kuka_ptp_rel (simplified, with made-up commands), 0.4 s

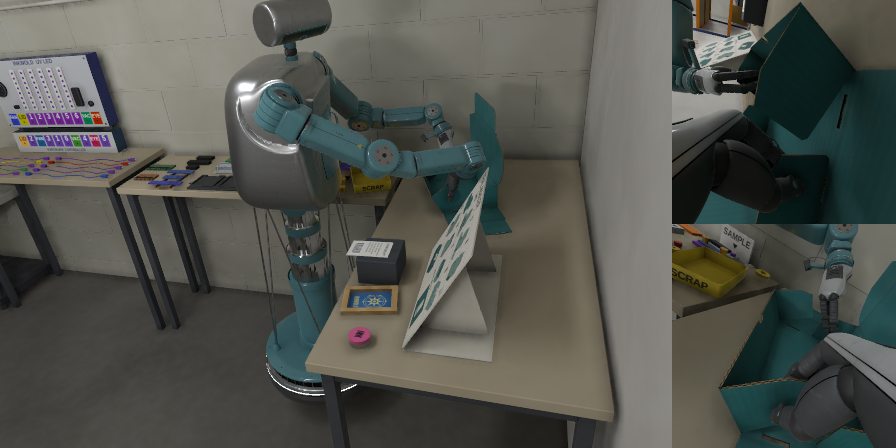R joints 59 -2 -44 38 75 -80 -63, 495 10 54, -27 4 -96, 2 100 4, 0, tips 10 39 122, 20 47 123, 1 54 126. L joints 28 33 -17 78 80 -63 -108, 546 263 47, 56 -9 -82, 8 100 -5, 0, tips 17 -39 124, 21 -51 125, 5 -51 124. Torso joints 345. Base. Camera 462 -1526 811, -19 86 -47, 98 16 -12

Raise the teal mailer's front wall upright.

R: PTP_REL {A1 -1.63, A2 2.44, A3 -3.13, A4 4.67, A5 1.42, A6 5.91, A7 -1.99}
R: SET_middle({middle_x 0.0, middle_y -1.0, middle_z -1.0})
